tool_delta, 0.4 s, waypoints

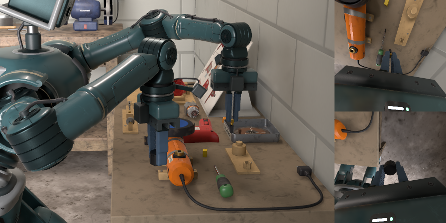R -15 401 1060, 1 100 0, 40 0 -92, 30. L 170 408 1369, 0 100 0, 100 0 10, 6. Base. Camera 1367, 0 28 96, 100 -1 0

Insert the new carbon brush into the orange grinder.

R500500500500500500470 L451360496500500500494 B500500500
